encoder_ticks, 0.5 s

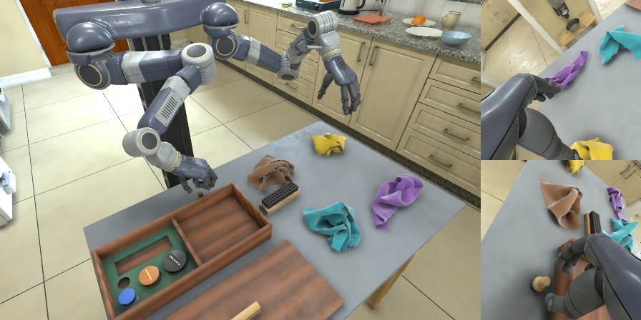R joints -52 90 107 104 -58 -98 -132, 422 -85 74, 0 0 -100, 21 98 0, 39, tips 15 20 124, 23 74 125, 6 74 125, -10 40 66, -21 39 60. L joints 71 67 -48 102 61 -96 10, 474 389 229, 0 0 -100, -100 0 0, 96, tips 15 12 123, 21 -106 124, 4 -106 125, -13 -107 122, -28 -104 102. Torso joints 539. Base. Camera 975 -264 654, -65 39 -65, 53 85 -3
1454,3074,3266,3228,1387,932,543,39,15,20,124,23,74,125,6,74,125,-10,40,66,-21,39,60,2860,2809,1497,3207,2744,952,2163,96,15,12,123,21,-106,124,4,-106,125,-13,-107,122,-28,-104,102,539,0,0,2048

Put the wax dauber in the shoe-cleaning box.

1463,3048,3313,3211,1417,967,520,39,15,20,124,23,74,125,6,74,125,-10,40,65,-21,39,60,2857,2817,1502,3205,2750,947,2165,96,15,12,123,21,-106,124,4,-106,125,-13,-107,122,-28,-104,102,534,0,0,2048
